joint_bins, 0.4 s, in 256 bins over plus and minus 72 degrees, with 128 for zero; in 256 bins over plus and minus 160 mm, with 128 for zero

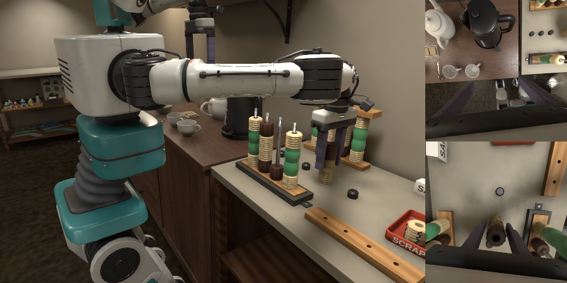R joints 92 46 -99 75 94 -83 126, 550 -326 64, 0 0 -100, -99 14 0, 56. L joints 127 35 -96 99 122 -100 66, 400 141 314, 0 0 -100, 0 -100 0, 128. Torso joints 347. Base. Camera -153 -771 443, 51 78 -37, 83 -56 -2

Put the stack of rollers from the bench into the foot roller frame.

124 128 128 127 126 132 128 112 128 128 128 128 128 128 128 255 128 128 128 128
